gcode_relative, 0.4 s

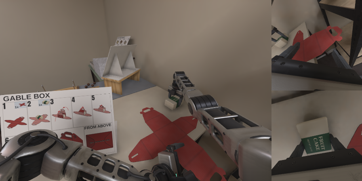R 548 -531 37, 2 -9 -100, -98 -20 0, 78. L 212 -272 39, 13 -90 -42, -74 20 -64, 110. Base. Head -22 29. Camera 124 -34 448, 81 -33 -48, -38 -93 0

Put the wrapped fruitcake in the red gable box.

T1 G91 G1 X-26.1 Y27.3 Z22.0 A0.0 B0.2 C-0.6 S71.8
